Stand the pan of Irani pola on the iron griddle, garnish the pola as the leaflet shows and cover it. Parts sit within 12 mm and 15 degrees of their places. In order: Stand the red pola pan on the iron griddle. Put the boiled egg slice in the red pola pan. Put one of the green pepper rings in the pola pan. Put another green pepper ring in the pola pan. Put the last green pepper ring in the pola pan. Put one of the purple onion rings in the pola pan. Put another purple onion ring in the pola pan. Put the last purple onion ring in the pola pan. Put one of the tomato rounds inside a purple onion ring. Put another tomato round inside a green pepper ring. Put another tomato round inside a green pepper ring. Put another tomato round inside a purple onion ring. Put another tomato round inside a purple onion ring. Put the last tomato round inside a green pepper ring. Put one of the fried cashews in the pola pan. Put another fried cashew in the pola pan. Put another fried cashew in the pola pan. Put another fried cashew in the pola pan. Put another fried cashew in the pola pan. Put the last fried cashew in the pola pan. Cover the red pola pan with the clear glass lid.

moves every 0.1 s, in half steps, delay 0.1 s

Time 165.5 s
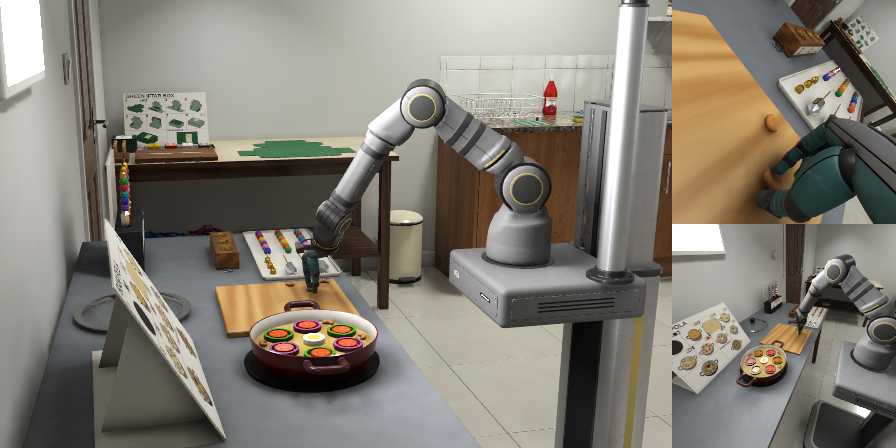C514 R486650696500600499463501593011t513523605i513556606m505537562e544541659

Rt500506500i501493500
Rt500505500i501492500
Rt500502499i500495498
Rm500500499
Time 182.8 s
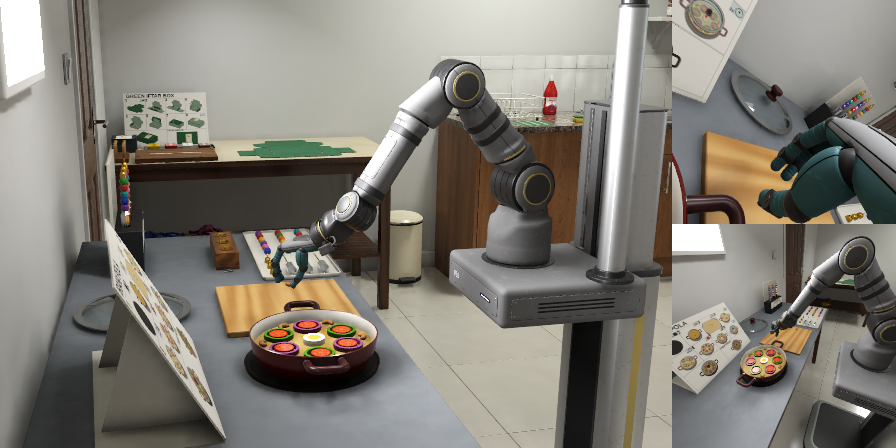C514 R475629644478597510412476541020t513523604i518555606m503556605e558529642

R528502613497464490500e519482606
R527500588498472492500e521490594
R527500563499478494500e525496592
R523500553500480496500e529504603
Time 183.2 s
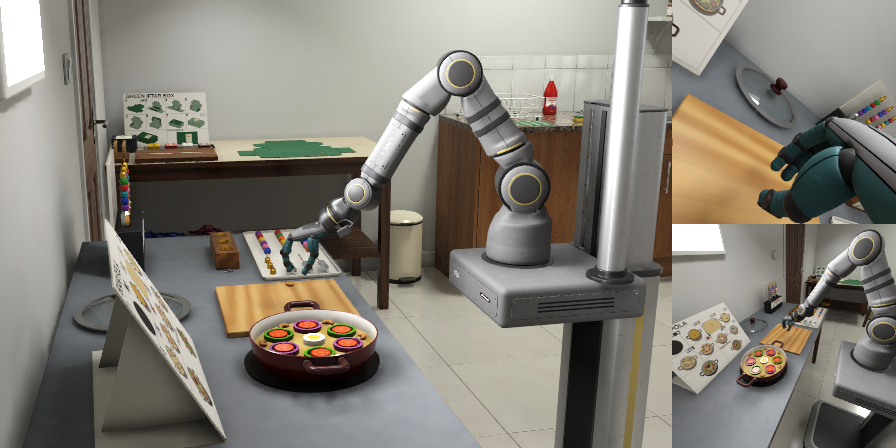C514 R481629666483598503404482520020t513523604i518555606m503556605e562525664

R523500553500480496500e539512613
R533498557500480496500e555520621
R543496563498476497500e573524620
R555496568498474497500e587528609
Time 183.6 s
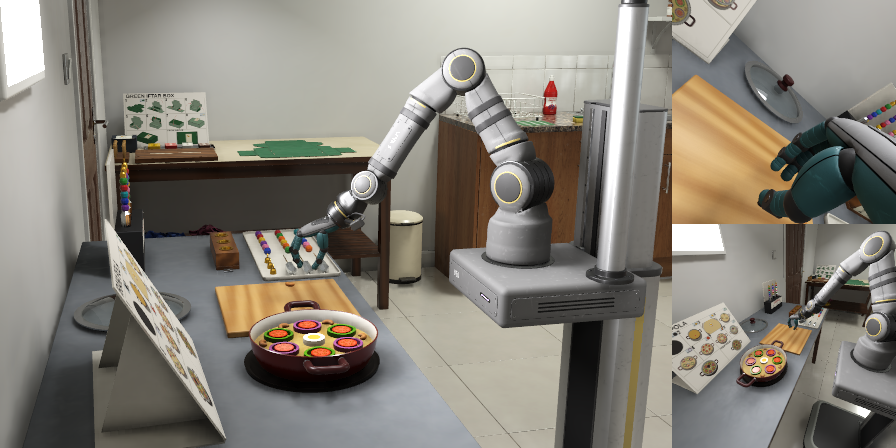C514 R486630675486599502401486507020t513523604i518555606m503556605e571528684

R573496571499468494500e601528592
R591498570501464493500
R606498564501460493500
R615500557500460491500
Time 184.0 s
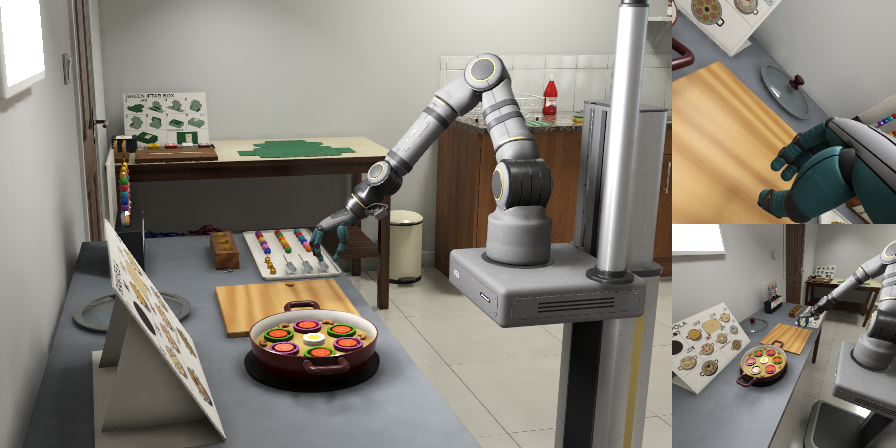C514 R500629688489599499402489486020t513523604i518555606m503556605e590532698

R619500547501460490500e585494491
R620502542501460490500e561480470
R620502537501460490500e540472457
R617502532501462490500e521468451
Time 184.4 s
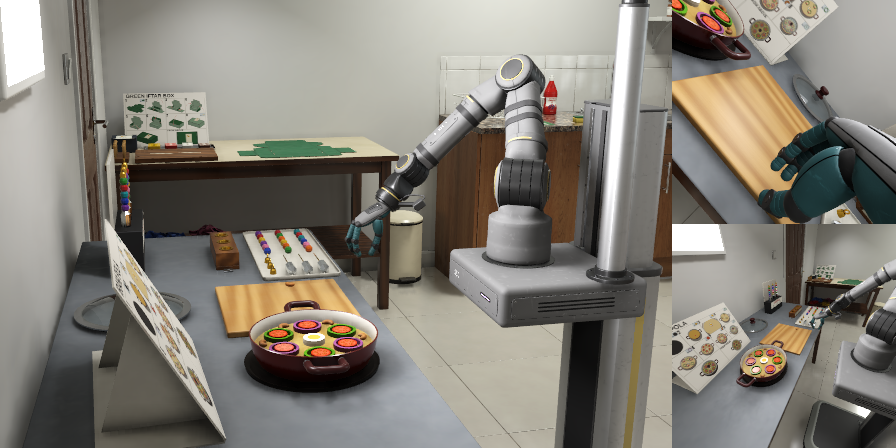C514 R519629695494600499407494465020t513523604i518555606m503556605e602531696

R602500525502468492500e505470456
R577500518502476492500e496476465
R545500511501486495500e494486481
hold
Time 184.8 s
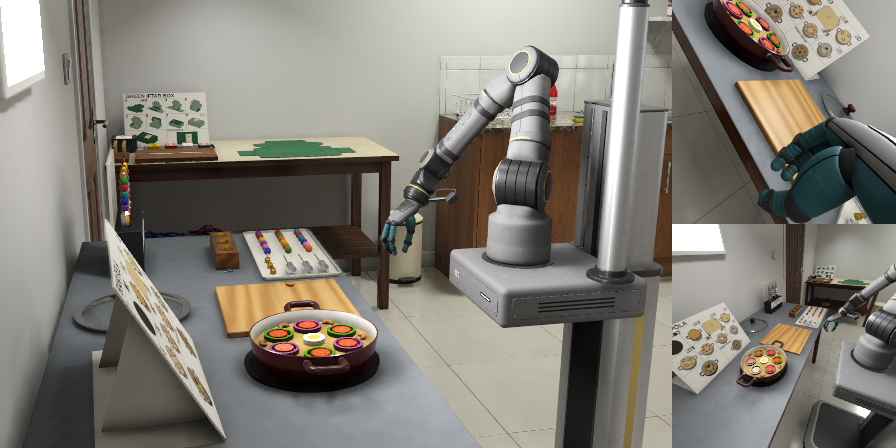C514 R539629700498600500417499445020t513523604i518555606m503556605e605526688

hold
hold
hold
hold
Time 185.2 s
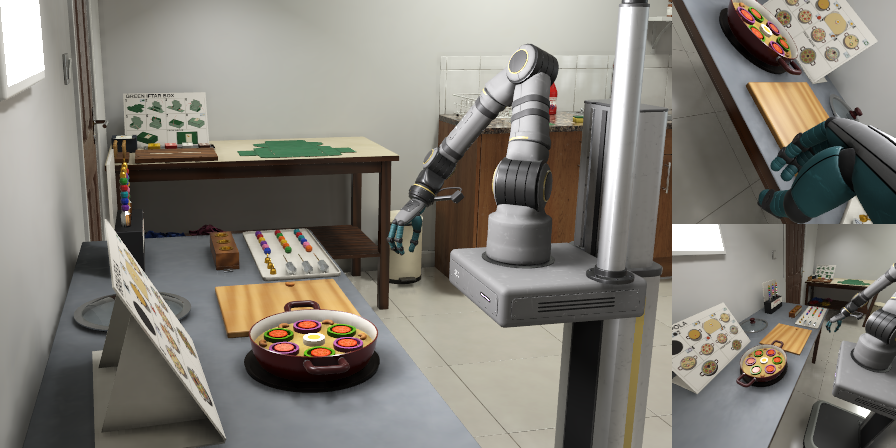C514 R541629701499600500417499444020t513523604i518555606m503556605e604525687

hold
R497502499
hold
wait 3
B505494500
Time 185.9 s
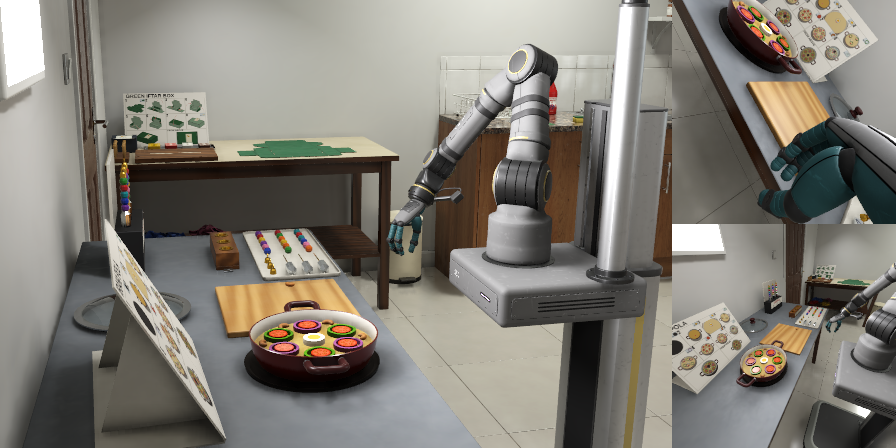C514 R541629701500600500417499444020t513523604i518555606m503556605e604525688

B514485500
B524475500
B531466500
R497500502 B537460500
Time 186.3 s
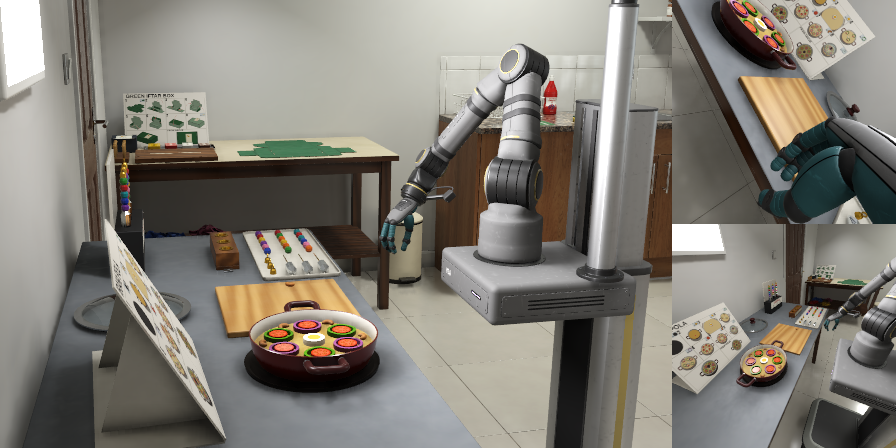C514 R535629705499600500417499444020t513523604i518555606m503556605e598525692

B541456500
B542455500
B540457500
B536462500
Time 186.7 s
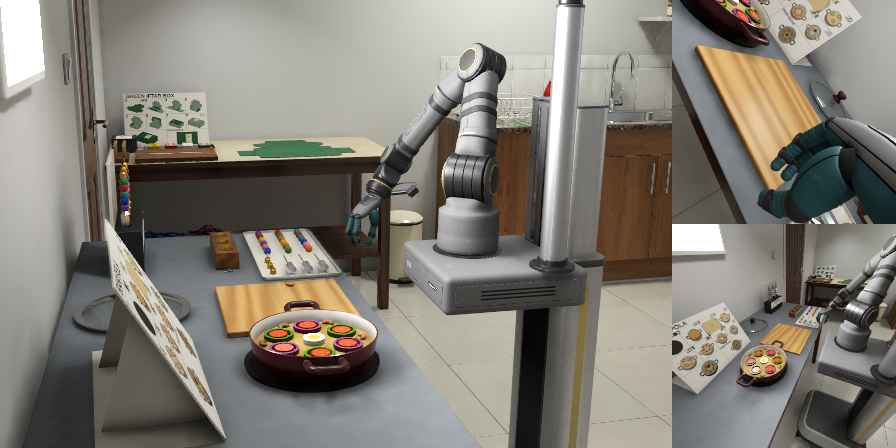C514 R511629721500600500417500444020t513523604i518555606m503556605e573525710

B529469500
B521478500
B511488500
hold
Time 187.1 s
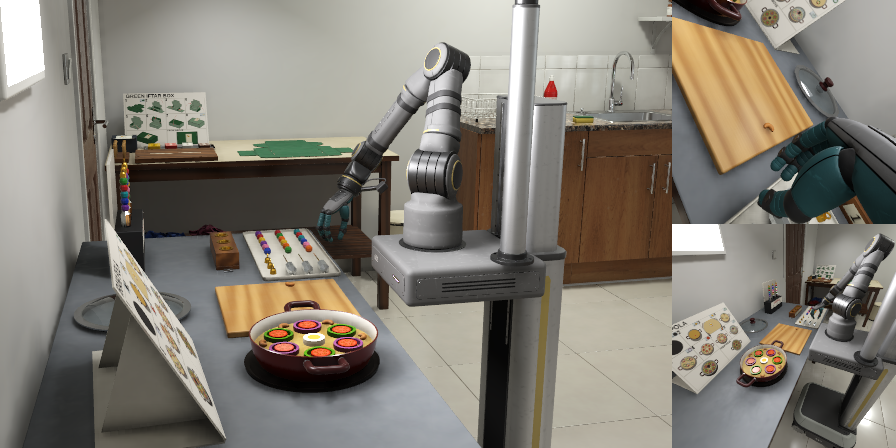C514 R498629730500600500417500444020t513523604i518555606m503556605e562525717

hold
hold
hold
hold
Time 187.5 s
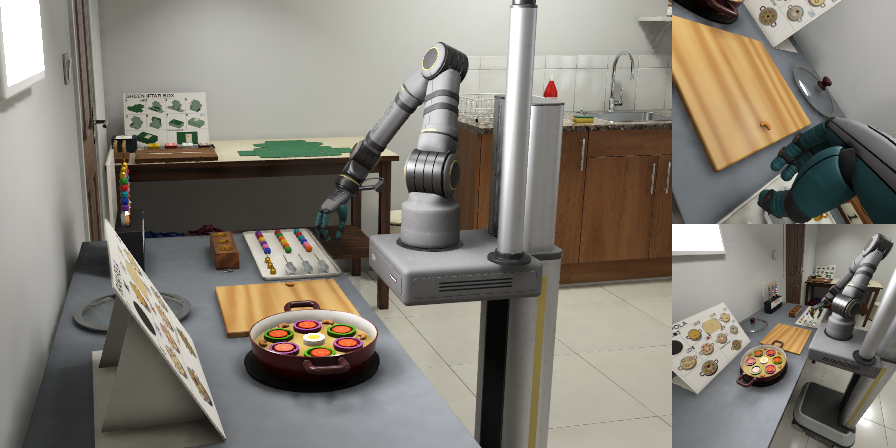C514 R498629731499600500417499444020t513523604i518555606m503556605e561525718

R497500499
R491500496500496500500
R480500489500490500500
R466500480500484500500e468502509
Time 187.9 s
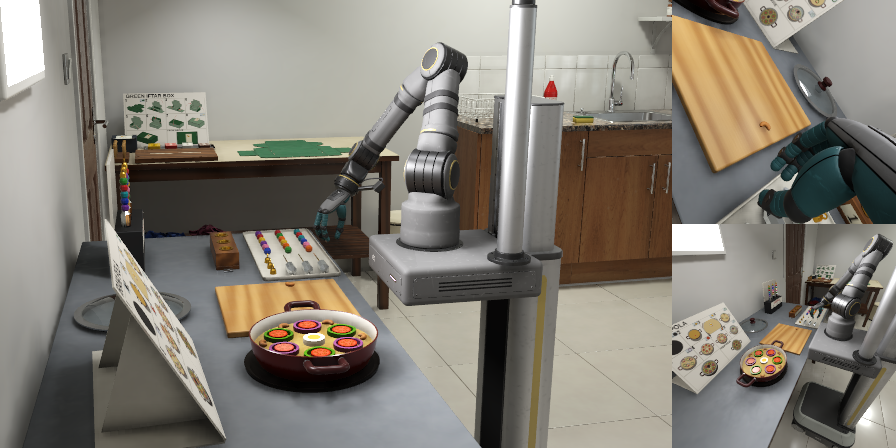C514 R497629730499600500419499442020t513523604i518555606m503556605e561526718

R454500471497478499500e454500508
R444500463497474499500e442502508
R438500455499470498500e437504506
R435500450500468500500e434502501
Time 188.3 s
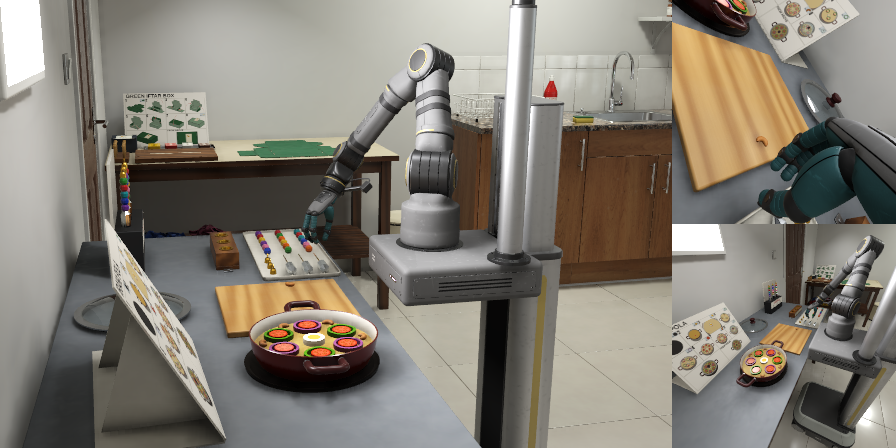C514 R489629725500600498427499432020t513523604i518555606m503556605e554526719

R435500443501466502500e430502494
R438500439501466502500e433502487
R445498439503468501500e440502484
R453498446502472499500e449504483
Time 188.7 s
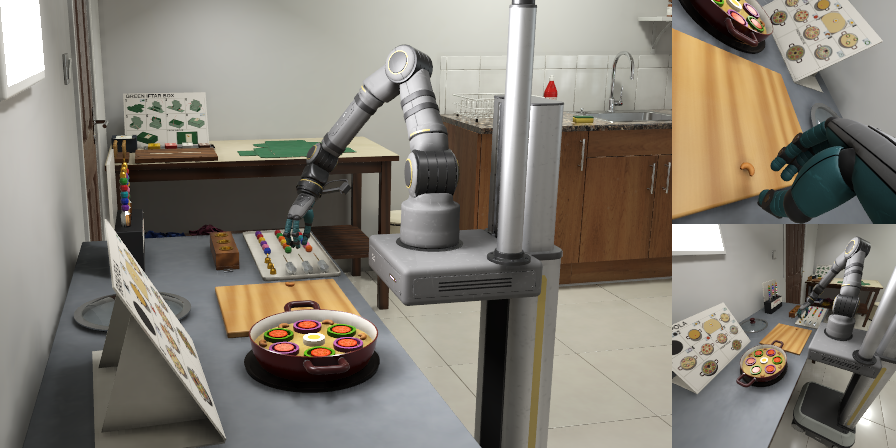C514 R476629713500600499445500416020t513523604i518555606m503556605e539527718

R464498456500478500500e461502483
R475498468500486500500e472502488
R486498483501492502500e486500492
hold
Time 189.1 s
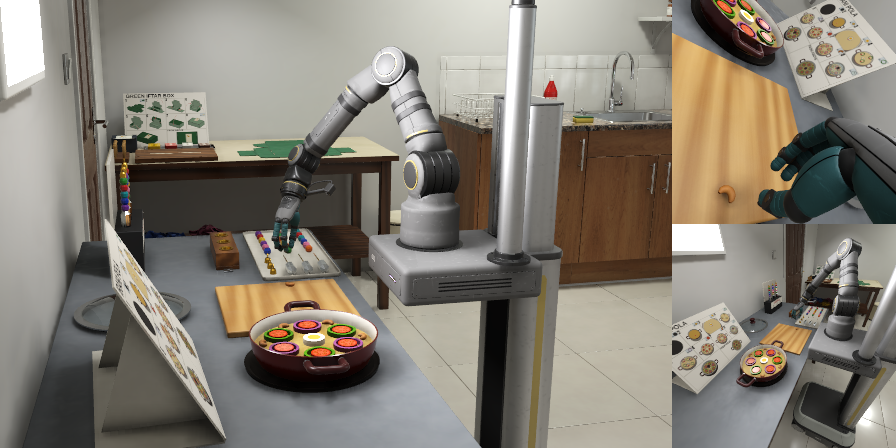C514 R471629707500600500455500411020t513523604i518555606m503556605e533527716

hold
R500500500
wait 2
R500526500e484510509
R499552498e471522519
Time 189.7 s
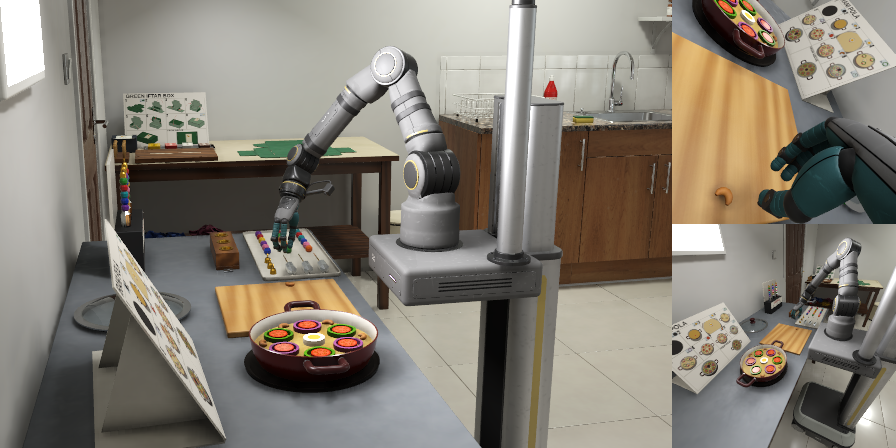C514 R471629707500600500455500411020t513523604i518555606m503556605e532527716

R499570498e461532524
R500568500e463534524
R500548500
hold
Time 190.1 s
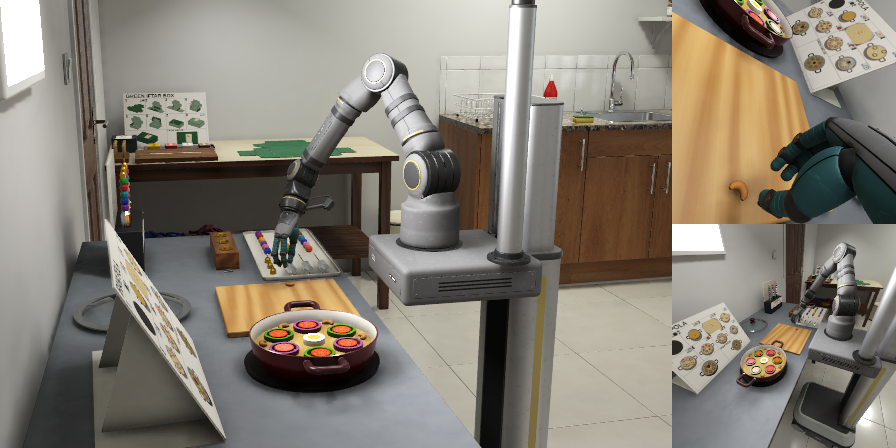C514 R471641707500600500455500411020t513523604i518555606m503556605e526533720

hold
hold
hold
hold
R503508498
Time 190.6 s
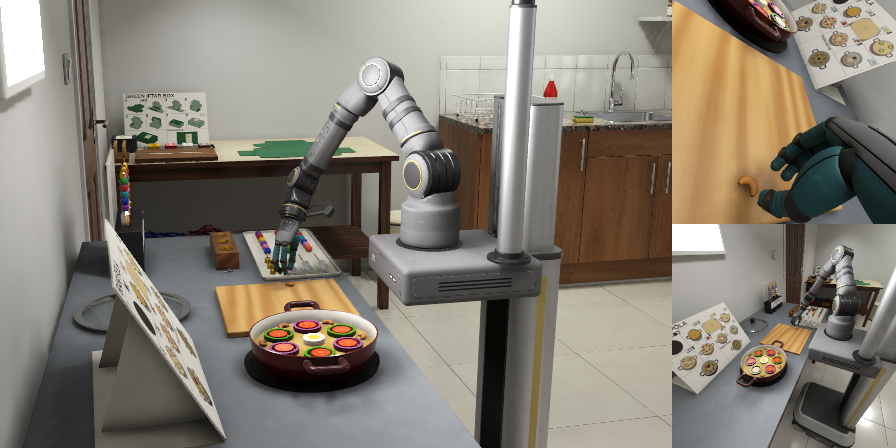C514 R471643707500600500455500411020t513523604i518555606m503556605e526533720

R507518496
R509526495
R509528495
R504530495
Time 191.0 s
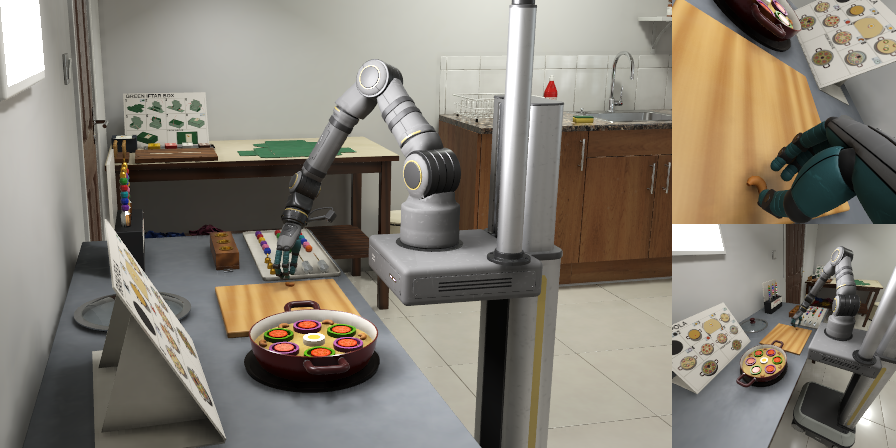C514 R473647706500600500455500411020t513523604i518555606m503556605e525535722

R502528499
R500520500
hold
hold
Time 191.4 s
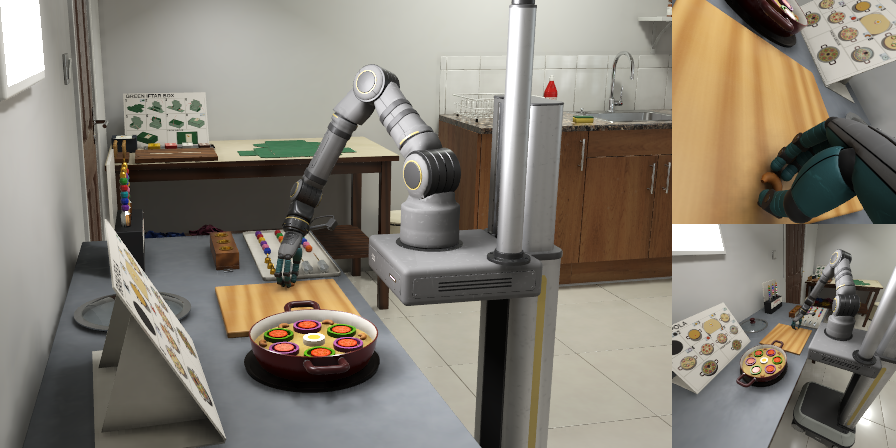C514 R473651706500600500455500411020t513523604i518555605m503556605e523538724

hold
Rt500504500i500494500m500495500
hold
Rt500504500i500494500m500495500
Rt500504500i500494500m500495500
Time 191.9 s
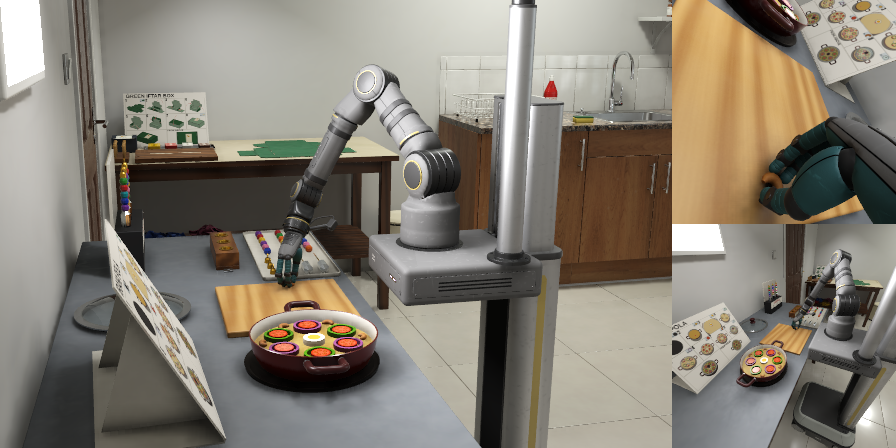C514 R473651706500600500455500411013t513526604i518551606m503552605e523538724

Rt500504500i500494500m500495500
Rt500499500i500498499m500495500
Rt500504499i499496498m500499499
Rt501507498i499495498
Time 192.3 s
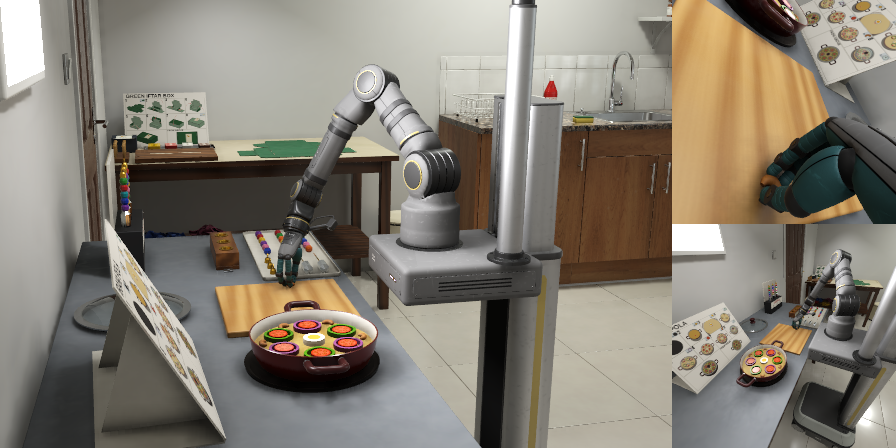C514 R473651706500600500455500411010t513525605i518548606m503548606e523538724

R499482498i499496499
R498450497497498499500t501508498i500495499m501499500
R499420487496496500500
R503402469494496501500t500506498m500498499
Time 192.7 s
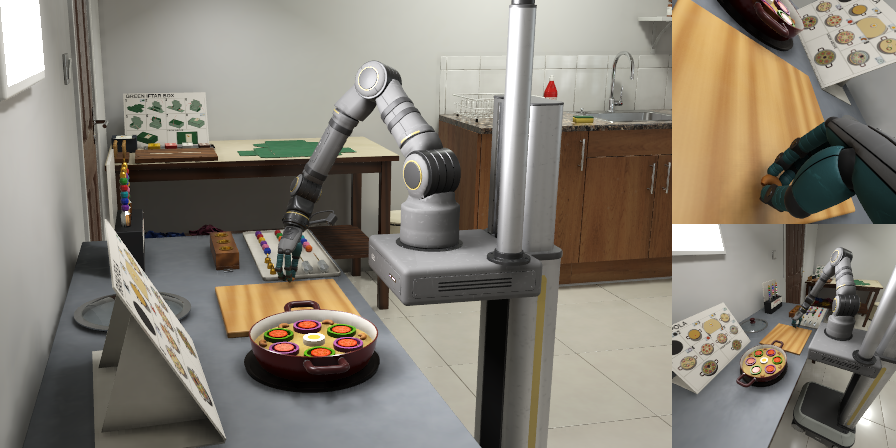C514 R473643705500600499456499410009t513527604i518548606m504549606e526533720

R506408441493496504500
R506430414493494504500
R508458392492494502500
R508480380492494502500
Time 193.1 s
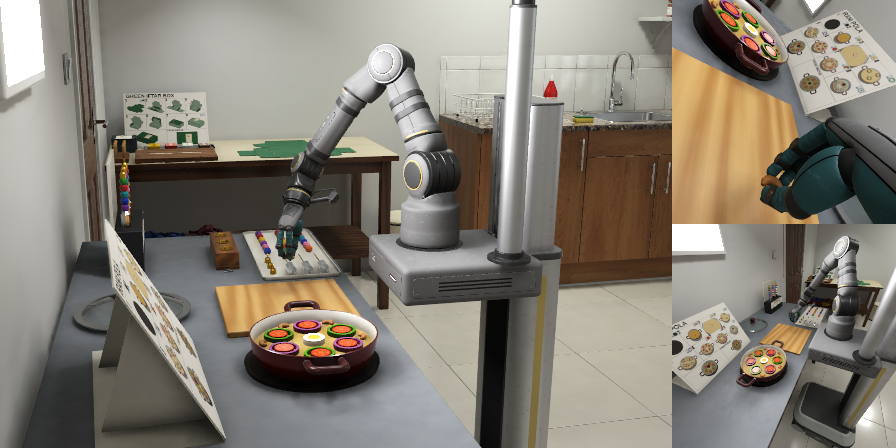C514 R474630691498600495459495409009t512527604i518548606m503549605e531524708

R509494378490494503500e501492477
R509500378490494503500e495498487
R509500378490494503500e488502491
R509500378492494502500e483504491
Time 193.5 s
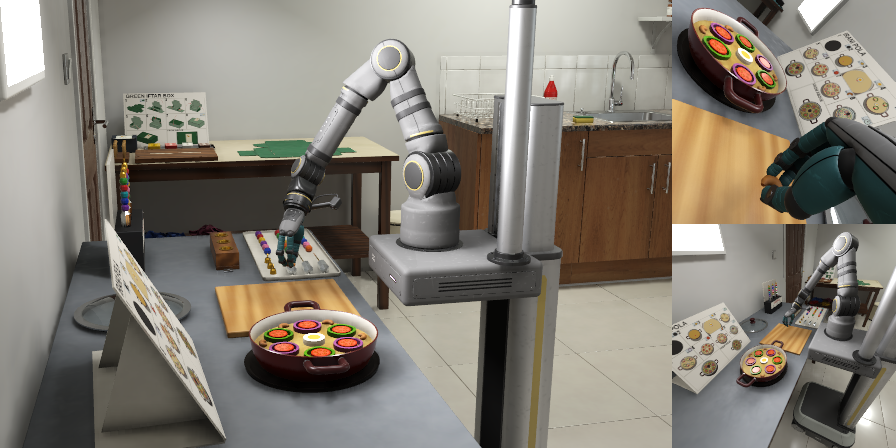C514 R475629669496599490462489408009t512527604i518548606m503549605e531522704

R509500378492494502500e477508497
R509500378492496502500e469514502
R508498376490496503500e459520509
R508500376490494503500e448530518
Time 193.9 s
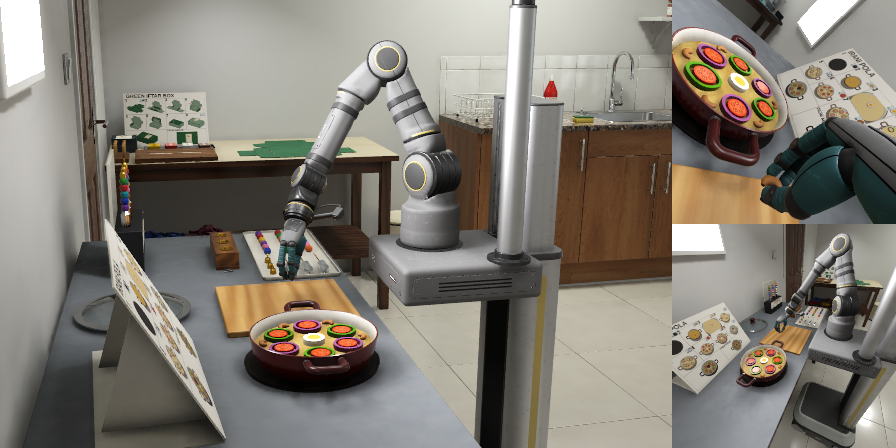C514 R477629649495599486465485408009t512527604i518548606m503549605e527524703

R506500377491494505500e438544521
R506498377491494505500e436542500
R509498378492496502500e443522456
R509498378492494502500
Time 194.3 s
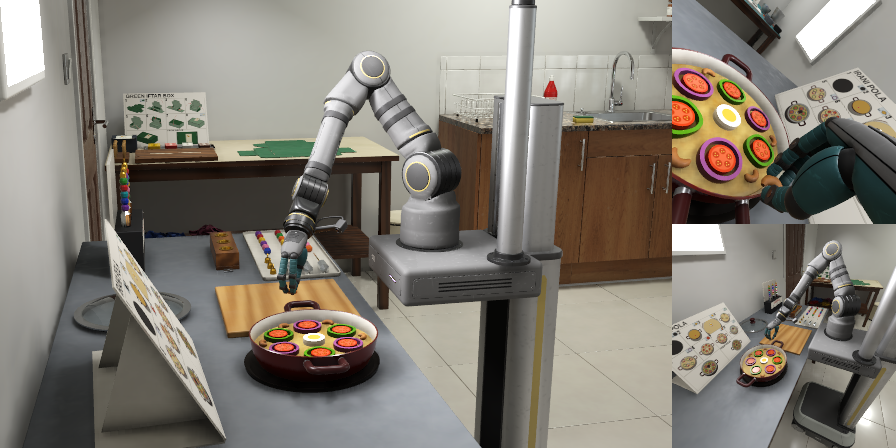C514 R479629623494598480469479407009t512527604i518548606m503549605e514531703

R507500379492496502500t502506499
R506498377491496505500
R506500377491496505500
R506502377491494505500
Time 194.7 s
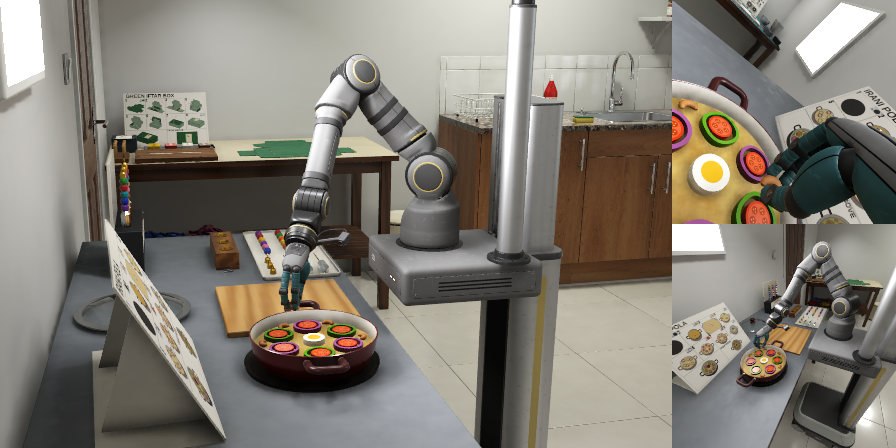C514 R480629600493597476472475407009t513527605i518548606m503549605e509532684

R504518385492494502500
R504538399492496502500
R502556427492496502500
R499562462495498503500
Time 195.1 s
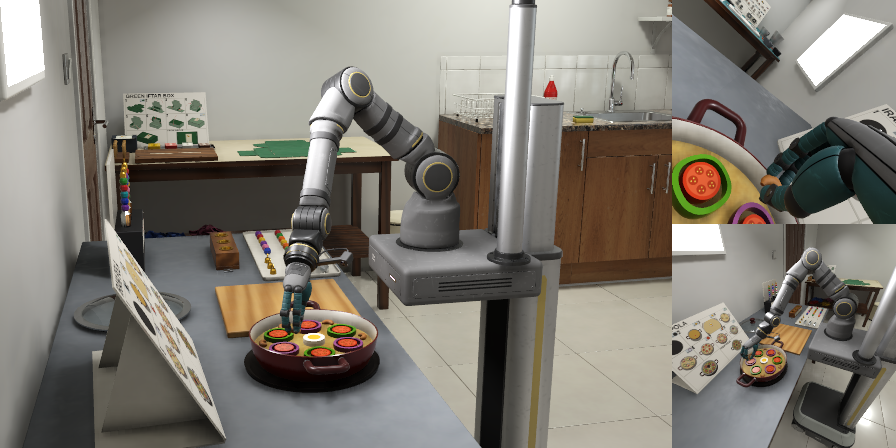C514 R482633583494596472475471408009t513527605i518548606m503549605e505537673

R497552490
R497530502
hold
R498500501
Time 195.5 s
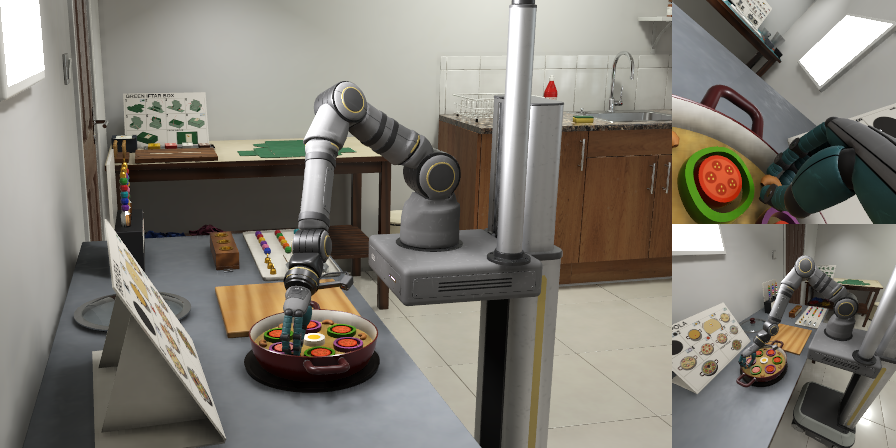C514 R481642580493595470476469408009t513527605i518548606m503549605e502544665

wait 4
R499498503
hold
hold
hold
R500500500t500503499i500497499m500499500
R502502499t500499500i500499500m500499500
Ri500501500m500501500
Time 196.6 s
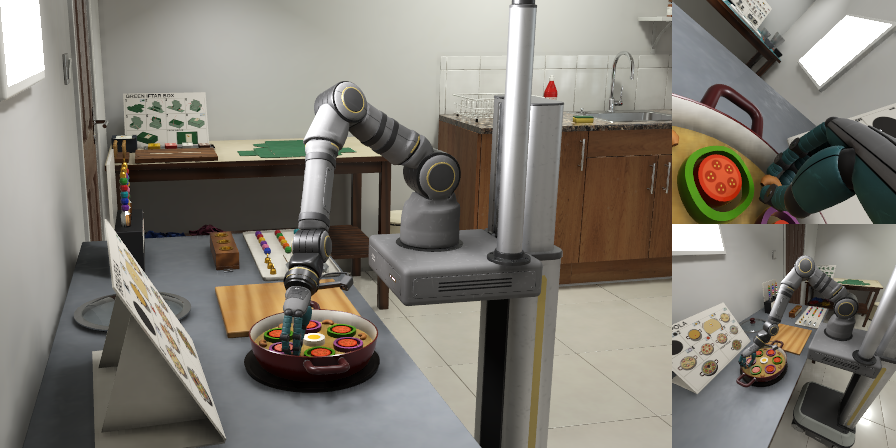C514 R481642580493595470476469408009t513526605i518548606m503549605e502544665

Rt500499500i500502500m500502500
Rt500498500i500503500m500503500
R501494502t500497500i500503500m500504500
R500470500504500500500t500496500i500507500m500505500
